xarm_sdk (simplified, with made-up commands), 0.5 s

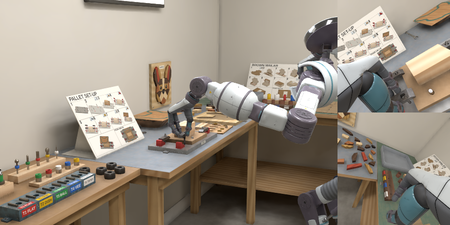R 569 -332 224, -1 0 -100, 100 -1 -1, 14, tips 22 34 153, 23 82 155, 8 55 93. L 315 852 87, 2 -3 -100, -87 -50 0, 19, tips 24 -22 154, 33 -61 155, 10 -62 155. Base. Camera -1341 2061 555, 81 -56 -18, -57 -82 -1
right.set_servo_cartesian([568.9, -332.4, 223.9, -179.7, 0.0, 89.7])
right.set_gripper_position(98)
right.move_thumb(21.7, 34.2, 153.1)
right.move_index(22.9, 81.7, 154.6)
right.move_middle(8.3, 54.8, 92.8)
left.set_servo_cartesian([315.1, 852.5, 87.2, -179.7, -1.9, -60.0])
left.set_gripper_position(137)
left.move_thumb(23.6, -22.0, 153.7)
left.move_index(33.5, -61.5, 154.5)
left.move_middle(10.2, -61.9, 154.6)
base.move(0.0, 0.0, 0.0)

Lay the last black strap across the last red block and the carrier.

right.set_servo_cartesian([569.1, -332.3, 223.8, -179.7, -0.1, 89.7])
right.set_gripper_position(100)
right.move_thumb(21.9, 34.2, 153.1)
right.move_index(22.8, 81.6, 154.5)
right.move_middle(8.3, 55.1, 92.3)
left.set_servo_cartesian([315.2, 852.7, 76.3, -179.7, -1.9, -60.0])
left.set_gripper_position(31)
left.move_thumb(22.4, -35.2, 151.7)
left.move_index(32.2, -56.2, 152.2)
left.move_middle(8.3, -53.5, 150.1)
base.move(-0.1, 0.1, 0.0)
